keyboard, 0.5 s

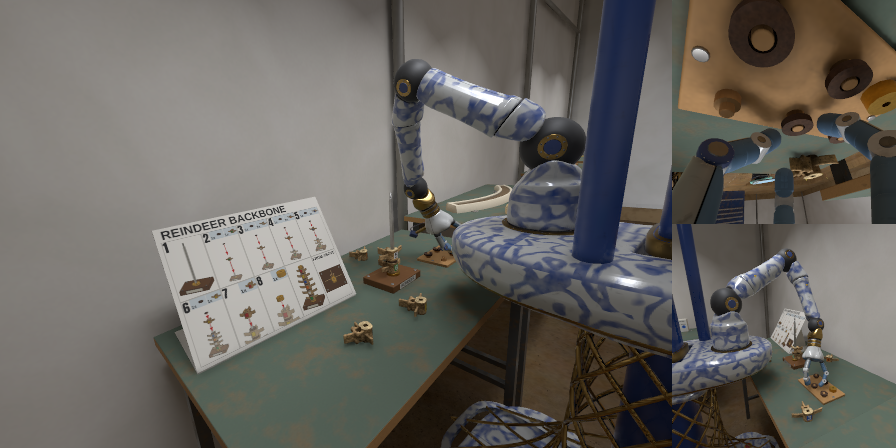R 370 369 953, 52 86 -1, 62 -37 70, 43, tips 0 -12 147, 35 20 147, -31 18 147. Base. Camera 1168, -2 26 97, 100 8 0

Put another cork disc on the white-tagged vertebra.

> f6 w4 x1
